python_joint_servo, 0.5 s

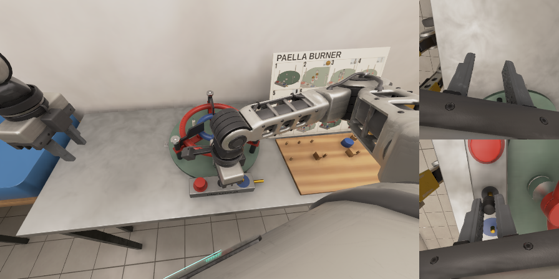R joints 64 46 -88 135 66 -91 5, 276 -135 919, 0 0 -100, 99 -13 0, 16. L joints 88 47 -85 105 89 -94 124, 435 193 1032, 0 0 -100, 91 -41 0, 38. Torso joints 475. Base. Head -22 52. Camera 110 -28 1342, 58 -23 -78, -37 -93 0
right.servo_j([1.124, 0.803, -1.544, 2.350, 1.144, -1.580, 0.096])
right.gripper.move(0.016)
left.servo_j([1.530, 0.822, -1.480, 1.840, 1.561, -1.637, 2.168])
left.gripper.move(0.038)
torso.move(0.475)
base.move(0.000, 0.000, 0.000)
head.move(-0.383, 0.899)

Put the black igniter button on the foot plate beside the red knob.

right.servo_j([1.103, 0.815, -1.552, 2.335, 1.120, -1.546, 0.074])
right.gripper.move(0.000)
